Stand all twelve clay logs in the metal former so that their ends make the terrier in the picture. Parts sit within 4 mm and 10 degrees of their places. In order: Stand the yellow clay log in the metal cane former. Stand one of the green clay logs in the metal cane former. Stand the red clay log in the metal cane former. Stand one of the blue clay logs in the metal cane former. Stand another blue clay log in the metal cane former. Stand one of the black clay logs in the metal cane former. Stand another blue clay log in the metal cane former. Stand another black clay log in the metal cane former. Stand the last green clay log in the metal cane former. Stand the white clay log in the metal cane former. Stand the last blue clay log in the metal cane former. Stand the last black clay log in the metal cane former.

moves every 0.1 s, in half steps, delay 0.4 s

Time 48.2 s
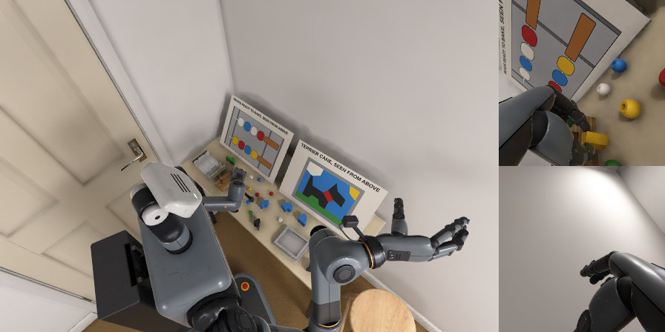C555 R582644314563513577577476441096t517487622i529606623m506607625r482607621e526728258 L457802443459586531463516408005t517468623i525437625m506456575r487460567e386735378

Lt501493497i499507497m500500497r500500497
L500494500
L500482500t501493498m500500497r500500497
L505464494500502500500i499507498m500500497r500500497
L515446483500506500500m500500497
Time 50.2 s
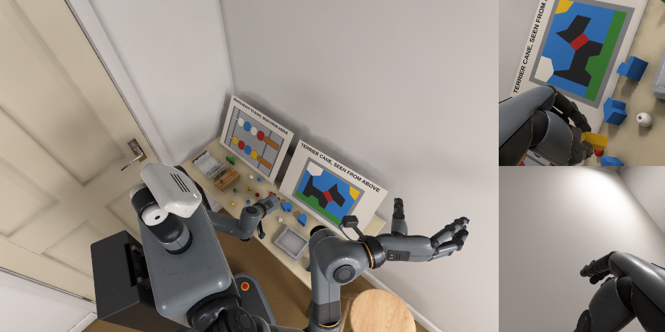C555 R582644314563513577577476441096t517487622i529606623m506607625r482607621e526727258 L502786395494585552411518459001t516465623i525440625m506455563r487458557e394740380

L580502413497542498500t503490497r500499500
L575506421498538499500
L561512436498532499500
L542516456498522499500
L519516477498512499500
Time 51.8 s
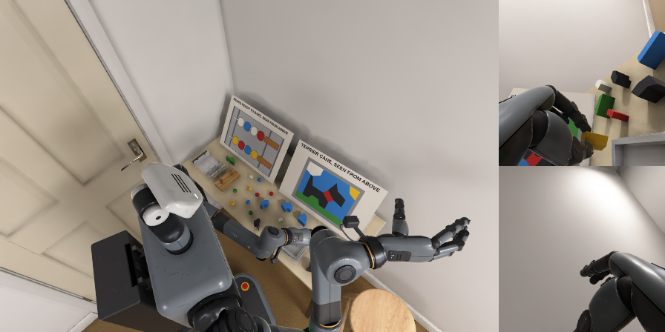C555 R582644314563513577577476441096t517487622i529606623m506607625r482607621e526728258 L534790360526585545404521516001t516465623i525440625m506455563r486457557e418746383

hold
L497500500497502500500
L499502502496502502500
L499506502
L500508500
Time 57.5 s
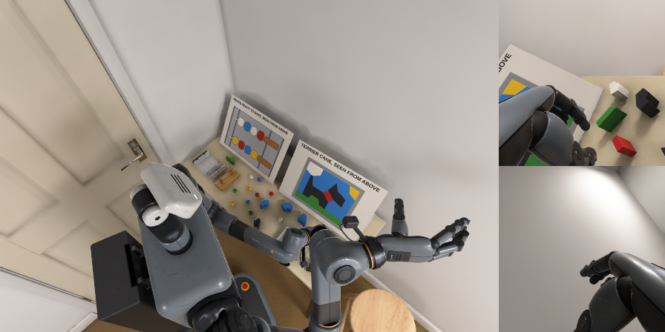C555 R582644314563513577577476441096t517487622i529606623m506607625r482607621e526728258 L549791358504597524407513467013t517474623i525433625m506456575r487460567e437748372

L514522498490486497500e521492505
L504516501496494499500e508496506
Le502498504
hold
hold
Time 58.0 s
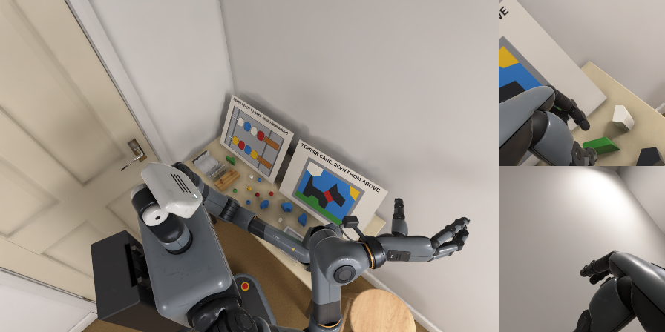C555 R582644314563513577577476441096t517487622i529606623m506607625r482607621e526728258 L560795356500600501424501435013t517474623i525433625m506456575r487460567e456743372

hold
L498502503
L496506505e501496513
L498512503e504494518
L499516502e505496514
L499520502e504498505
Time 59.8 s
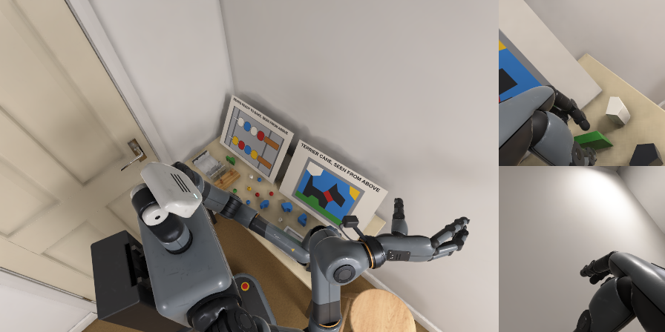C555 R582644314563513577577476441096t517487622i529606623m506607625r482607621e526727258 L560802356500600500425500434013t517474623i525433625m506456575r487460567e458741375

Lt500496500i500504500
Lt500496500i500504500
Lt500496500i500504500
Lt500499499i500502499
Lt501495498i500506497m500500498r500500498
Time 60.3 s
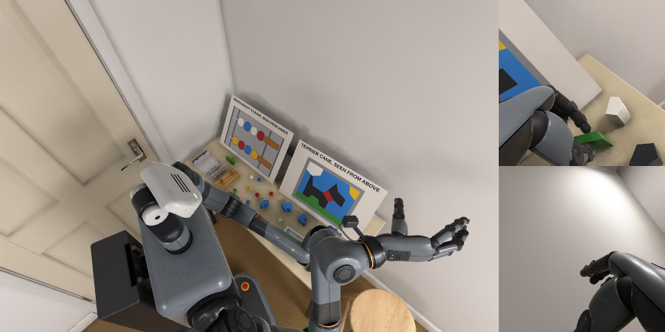C555 R582644314563513577577476441096t517487622i529606623m506607625r482607621e526727258 L560802356500600500425500434004t517469623i525439625m506456575r487460567e458741375

Lt501491497i499509496m500500497r500500497
Lt501489497i499510497
L500492500i499509497m500500497r500500497
L500482500m500500497r500500497
L497466500500504500500i499511496m500500497
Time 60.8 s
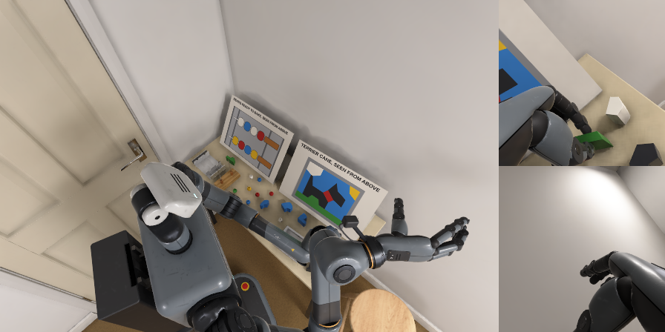C555 R582644314563513577577476441096t517487622i529606623m506607625r482607621e526727258 L560802356500600500425500434001t517467623i524442624m506456575r487460567e458741375

L492446501500514500500t503490497m500500497r500500497e491496536
L482438497500530500500e482494556
L472444497500550500500i499510496m500500497r500500497e466492567
L464460496500564500500e459488574
L459478495500574500500m500500497r500499498e457480580
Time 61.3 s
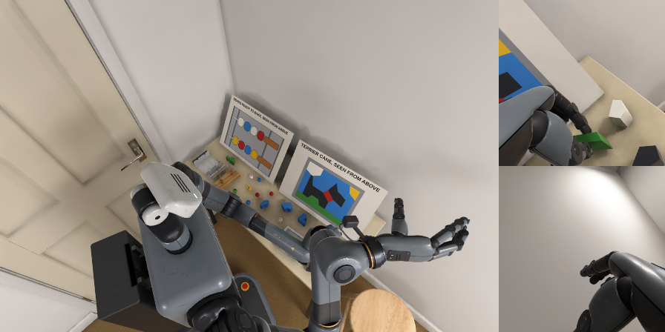C555 R582644314563513577577476441096t517487622i529606623m506607625r482607621e526727258 L560798356500600500424500435000t516465623i524443624m506456570r487460562e458742376

L459492492500578500500e463470582
L459498492498580499500e471458581
L459498492498580499500m500499498r500499499
L457500494500580500500
L457500494499580502500
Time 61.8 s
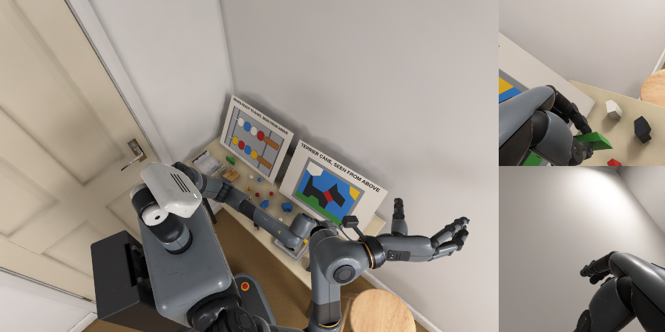C555 R582644314563513577577476441096t517487622i529606623m506607625r482607621e526728258 L552786355500600501403501477000t516465623i524443624m506456566r487460558e449739394

L457500494499580502500
L459500495497578500500
L459500495497578500500
L460498493499578502500
L460498493500580500500
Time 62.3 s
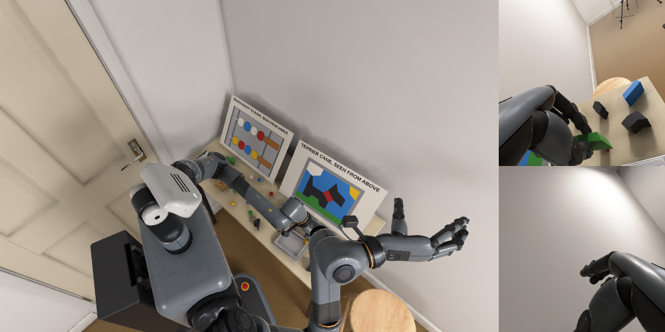C555 R582644314563513577577476441096t517487622i529606623m506607625r482607621e526728258 L541786353501600501413500549000t516465623i524443624m506455563r487458557e446724414

L457500494500580500500
L457500494499578502500
L463502493499570502500
L471508496499558502500
L480512498500542503500
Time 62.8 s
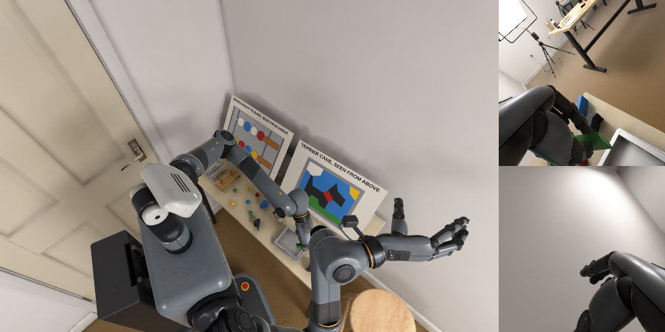C555 R582644314563513577577476441096t517487622i529606623m506607625r482607621e526727258 L530786352501600501468500595000t516465623i524443624m506455563r487458557e456706423

L491512499502522501500
L498510499
hold
hold
hold
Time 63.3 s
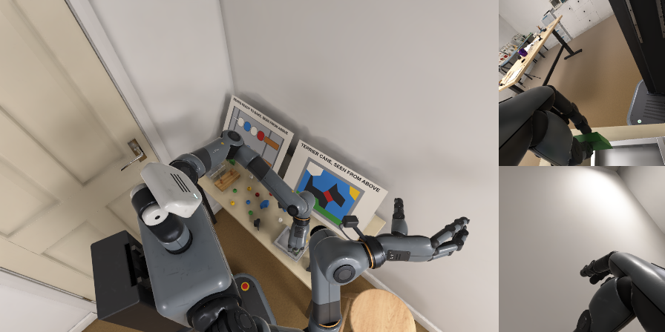C555 R582644314563513577577476441096t517487622i529606623m506607625r482607621e526727258 L520787350501600499525500597000t516465623i524443624m506455563r487458557e463705420

L500500500
L500500503499500502500t504489497r500499499
L503500507496498505500
L505504506
L503508502499498502500
L500510500
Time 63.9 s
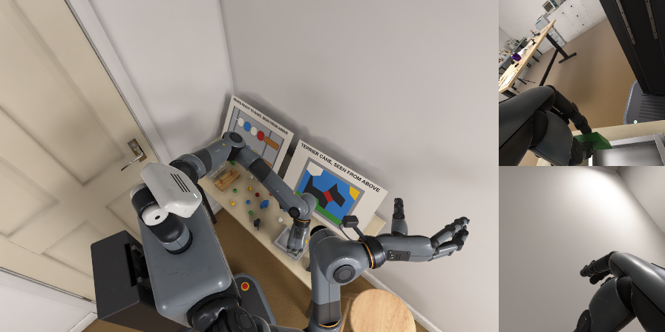C555 R582644314563513577577476441096t517487622i529606623m506607625r482607621e526727258 L520789350500600500528500596000t516465623i524443624m506455563r487458557e464706419

L498512499
L498512499
L500512500
L500510500
L500510500
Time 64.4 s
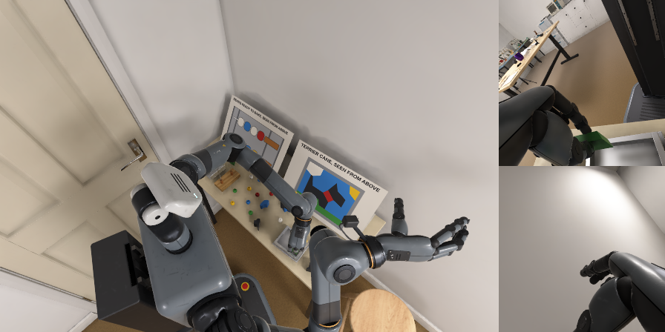C555 R582644314563513577577476441096t517487622i529606623m506607625r482607621e526727258 L521791351498600498527502596000t517465623i524443624m506455563r486457556e464707418

L500512500
L500512500
L499510502
L500510500
L498510499
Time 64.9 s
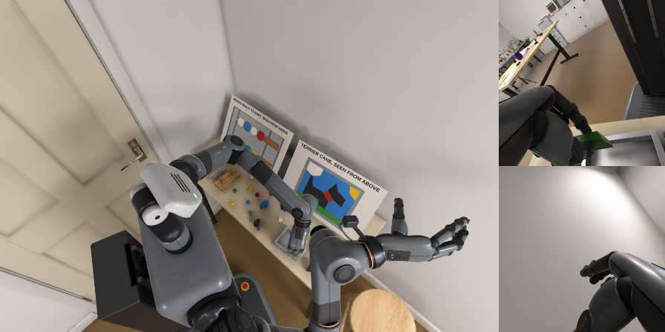C555 R582644314563513577577476441096t517487622i529606623m506607625r482607621e526727258 L521794351498600498527502596000t517465623i524443624m506455563r486457556e465709417

L498510499
L500512500
L501510498496500499500
L501508498490500500500
L501506498490500500500
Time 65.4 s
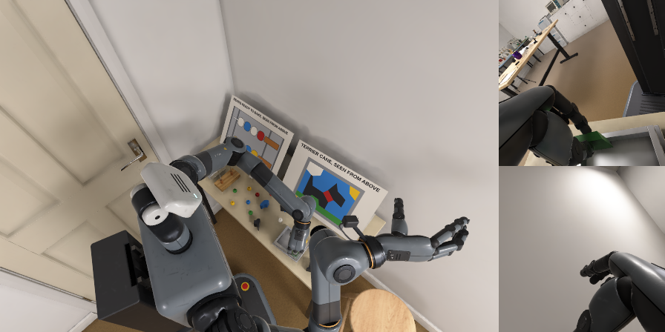C555 R582644314563513577577476441096t517487622i529606623m506607625r482607621e526727258 L521797351498600498527502596000t517465623i524443624m506455563r486457556e465710416

L498504499493500500500
L498502499
L498504499
hold
L500500500
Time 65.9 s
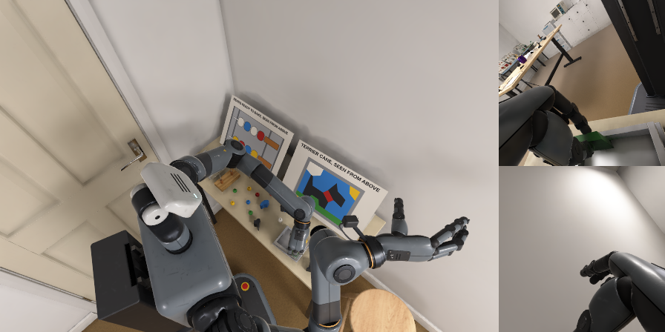C555 R582644314563513577577476441096t517487622i529606623m506607625r482607621e526727258 L521799351498600493527507596000t517465623i524443624m506455563r486457556e464713415

hold
hold
hold
hold
hold
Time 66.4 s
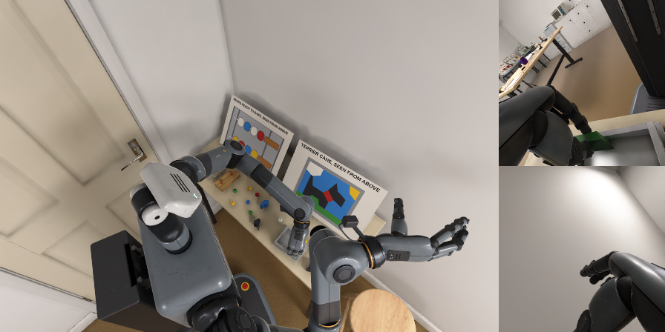C555 R582644314563513577577476441096t517487622i529606623m506607625r482607621e526727258 L521799351499600492527508596000t517465623i524443624m506455563r486457556e463713415

Lt502492498i499509497
Lt501497499i500503499
Lt500501500i500499500
Lt500501500i500499500
L501500498t500502500i500498500
Lt500502500i500498500
Lt500505500i500495500m500500501r500500501
Lt501506500i501494500m500501505r500501505
Lm500500506r500501506
Lm500500506r500501505
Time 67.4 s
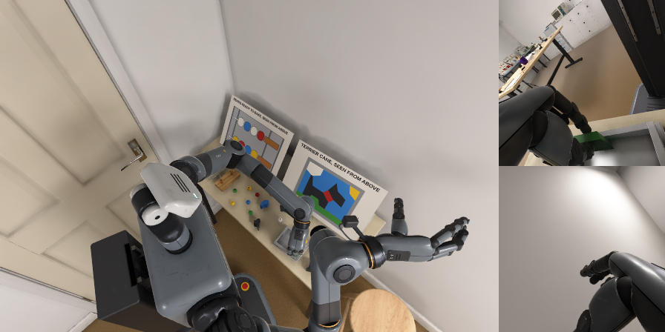C555 R582644314563513577577476441096t517487622i529606623m506607625r482607621e526727258 L521800351498600492527508596003t516467623i525441625m506455563r486457556e463713415

Lt500501500m500500506r500501505
Li500499500m500500505r500501505
L500498500m500501504r500501504
L500490500
L499480502
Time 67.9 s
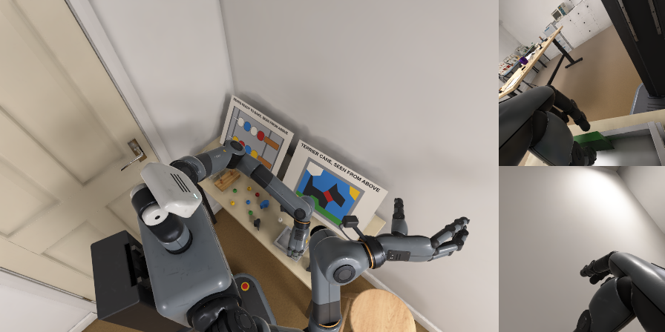C555 R582644314563513577577476441096t517487622i529606623m506607625r482607621e526727258 L521799350499600492527508596012t517473623i525434625m506456569r487458562e464713415

L500470500498498499500m500500501
L504462501500494497500
L513468502496484492500
L525480503493470485500
L535490503492458480500
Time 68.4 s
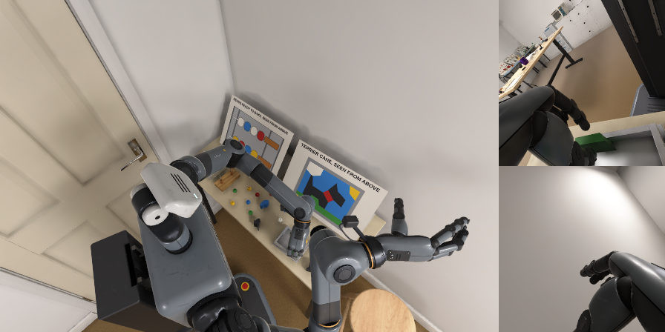C555 R582644314563513577577476441096t517487622i529606623m506607625r482607621e526727258 L521797350499600492527508596012t517474623i525434625m506457574r487460566e463712416

L540496502493450475500
L540500502497450473500
L540502502497452473500
L537502500499456474500
L532502496499460477500
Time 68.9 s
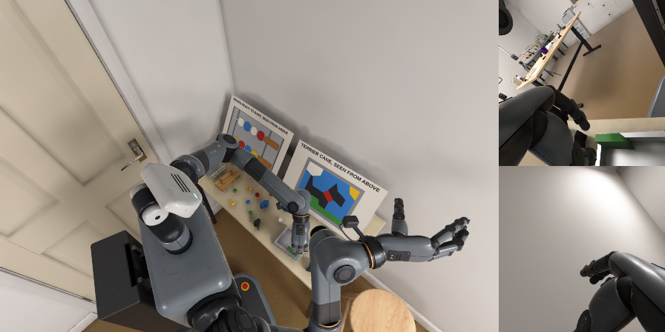C555 R582644314563513577577476441096t517487622i529606623m506607625r482607621e526727258 L526791351511599489507510599012t517474623i525433625m506456575r487460566e456710421

L531504495501462478500
L531510498504462478500
L530516502505464479500
L528520503506468482500
L518524503505476489500
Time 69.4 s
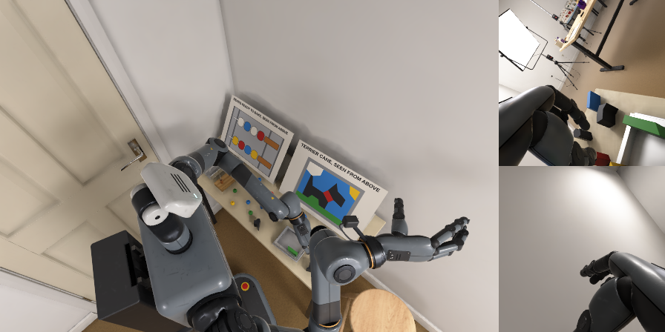C555 R582644314563513577577476441096t517487622i529606623m506607625r482607621e526727258 L538791352536593497469515594012t517474623i525433625m506456575r487460566e445717420

L507522500505486494500
hold
L500504500
hold
hold
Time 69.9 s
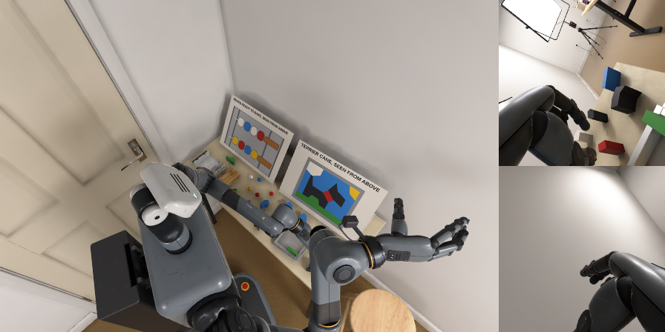C555 R582644314563513577577476441096t517487622i529606623m506607625r482607621e526727258 L545794352548587513446518582012t517474623i525433625m506456575r487460566e431738401

L506514502
L511528505
L509528504
L504522501
L500516500
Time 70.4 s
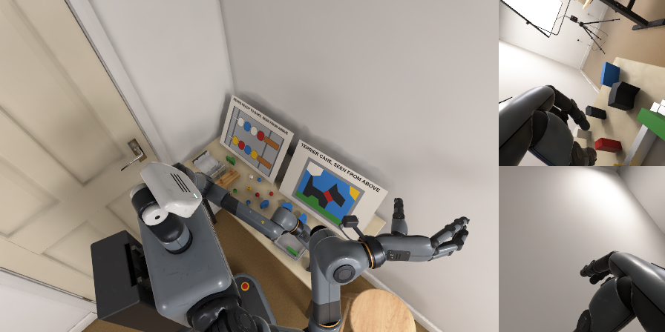C555 R582644314563513577577476441096t517487622i529606623m506607625r482607621e526727258 L546796352549586515444518581012t517474623i525433625m506456575r487460566e430740398

L499510502
hold
hold
hold
Lt500496500i500504500
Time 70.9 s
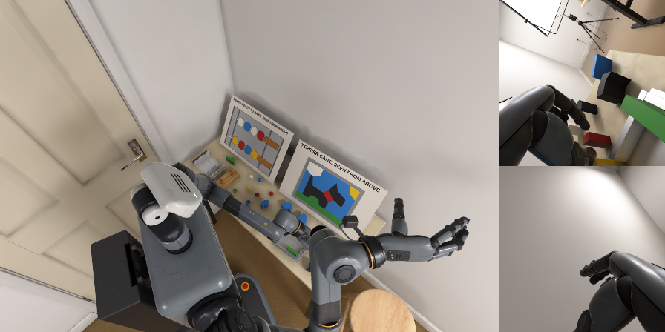C555 R582644314563513577577476441096t517487622i529606623m506607625r482607621e526727258 L547802353549586515444518581012t517474623i525433625m506456575r487460566e432741397

hold
Li500504500
Lt500497500i500504500
Lt500497500i500504500
Lt500497500i500504500
Lt500497500i500505500
Lt500497500i500505500
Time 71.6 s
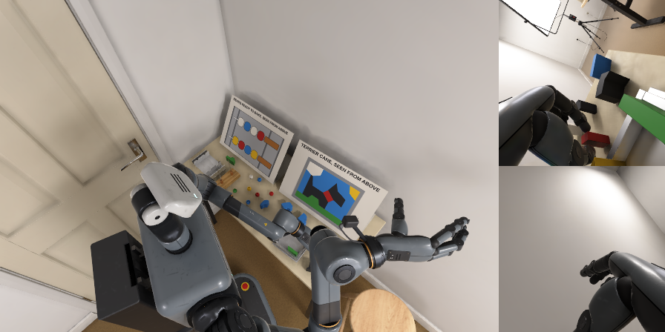C555 R582644314563513577577476441096t517487622i529606623m506607625r482607621e526727258 L547803353549586515444518581007t517470623i525437625m506456575r487460566e432741396

Lt500496500i500503500
Lt500497499i500503498m500500499
Lt501493498i500507497m500500497r500500498
Lt501490496i499511495r500500497
L500494500m500500497
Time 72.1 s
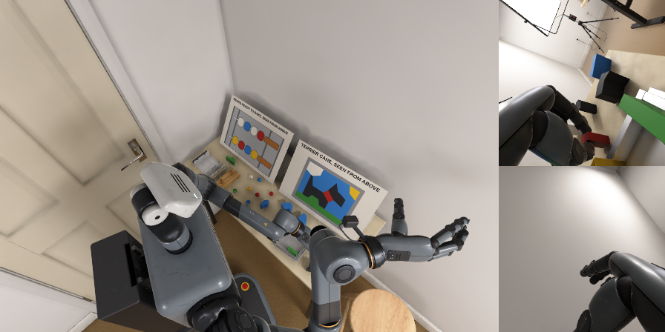C555 R582644314563513577577476441096t517487622i529606623m506607625r482607621e526727258 L547803353549586515444518581001t517467623i524442625m506456575r487460566e432741396

L500482500t502490497i499511496m500500497r500500497
L497458500498504499500m500500497r500500497
L493428503498512499500m500500497
L489414505500522500500m500500497r500500497
L483418507500532500500
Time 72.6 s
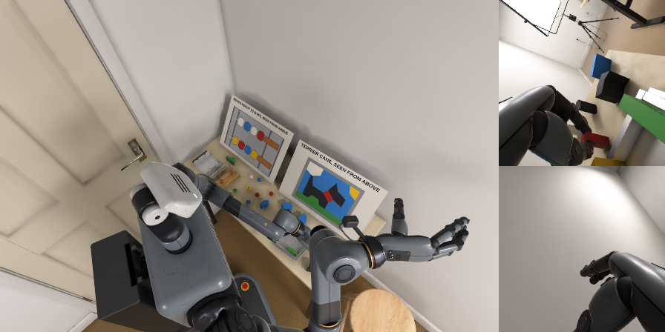C555 R582644314563513577577476441096t517487622i529606623m506607625r482607621e526727258 L547802353549586515444518581000t516466623i524444624m506456572r487460564e432741397

L478430506499538502500m500500497r500499497
L478444506499538502500
L481460506497534500500
L483476507497530500500m500499498r500499498e559386545
L484488508499526502500e559396528
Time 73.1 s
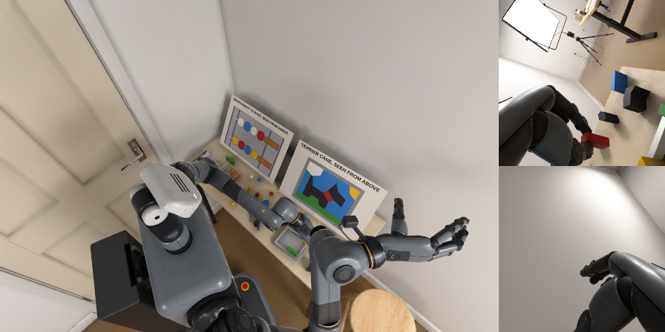C555 R582644314563513577577476441096t517487622i529606623m506607625r482607621e526728258 L545785354552585507457519588000t516466623i524444624m506456567r487460560e435728413

L487494511500524503500e548418515
L489496509500526503500e525458506
L484498505499532502500
L478502506499540502500
L474510508499548502500
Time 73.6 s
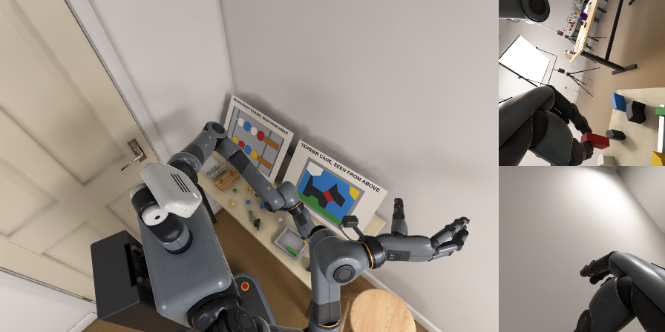C555 R582644314563513577577476441096t517487622i529606623m506607625r482607621e526727258 L540775355552585491485520597000t516466623i524444624m506455564r487458557e448699429

L475518511497552500500
L471528513497560500500e528530478
L468534514499566502500
L468538514499568502500
L470538511499564502500
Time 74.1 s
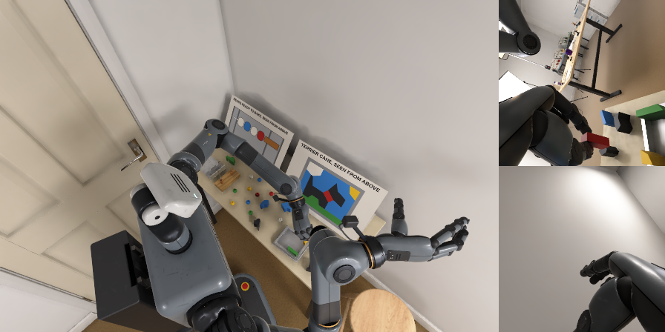C555 R582644314563513577577476441096t517487622i529606623m506607625r482607621e526727258 L534775357545586475516519597000t516466623i524444624m506455564r487458556e449699429

L476532510500554503500
L481528506500540503500t504490497m500500499r500499500
L488522503502522501500
L494514501502510501500e517500490
hold
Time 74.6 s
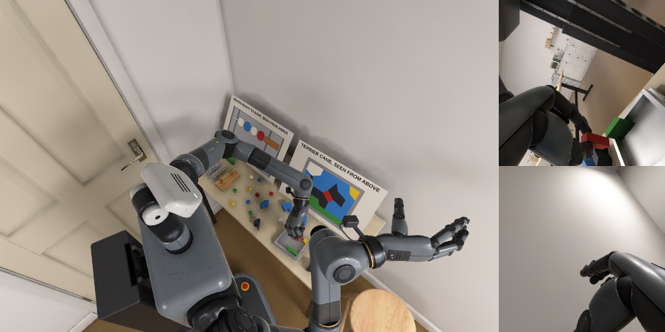C555 R582644314563513577577476441096t517487622i529606623m506607625r482607621e526727258 L525784360524585453566521572000t516466623i524444624m506455564r487458556e459707421

hold
hold
L500500500501504498500
L501502498501510498500
L500504497502510501500
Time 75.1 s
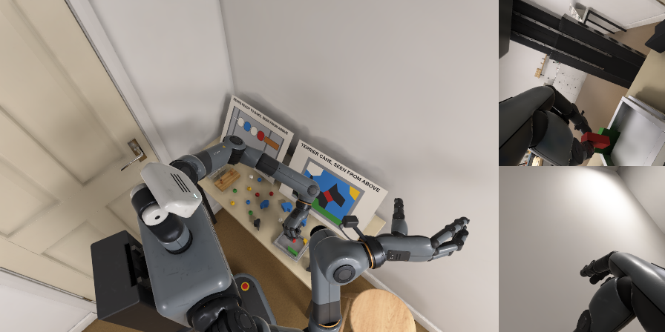C555 R582644314563513577577476441096t517487622i529606623m506607625r482607621e526727258 L522789360512586450579522557000t517466623i524444624m506455563r486457556e465709417

L500508497
L500510500500502500500
L498512499
L498512499
L500512500
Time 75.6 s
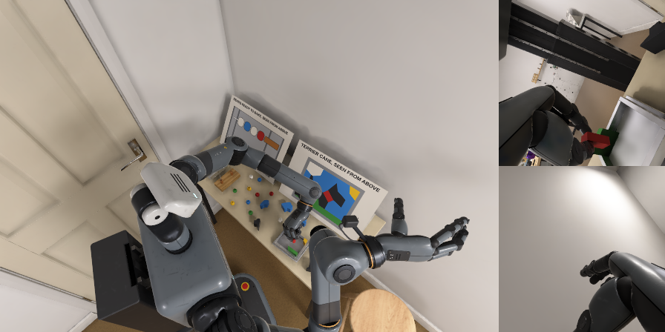C555 R582644314563513577577476441096t517487622i529606623m506607625r482607621e526727258 L522789360510586450582521553000t517466623i524444624m506455563r486457556e467709416

L500512500
L500510500
L500510500
L500512500
L500512500
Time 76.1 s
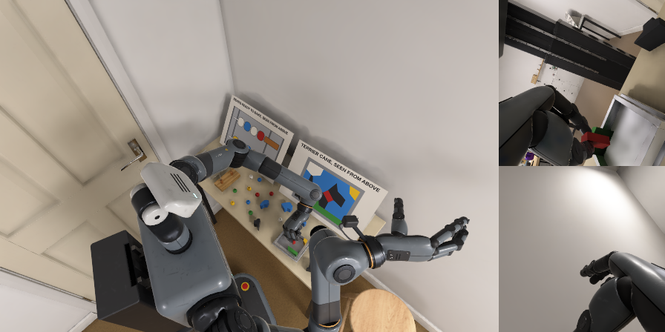C555 R582644314563513577577476441096t517487622i529606623m506607625r482607621e526727258 L522793360510586450582522552000t517466623i524444624m506455563r486457556e467711414

L500510500
L500510500
L498512499
L498512499
L500510500
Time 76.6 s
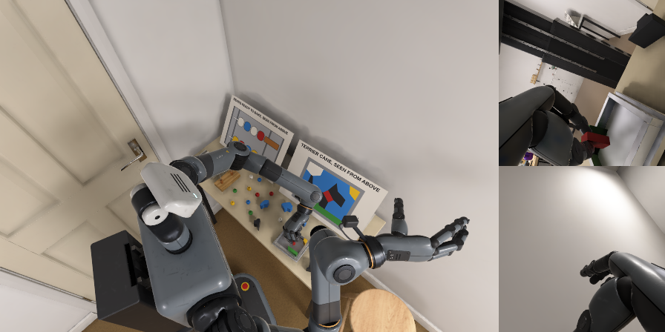C555 R582644314563513577577476441096t517487622i529606623m506607625r482607621e526727258 L522796360510586450582521552000t517466623i524444624m506455563r486457556e468712412

L500510500
hold
L500504500
L502504501
hold
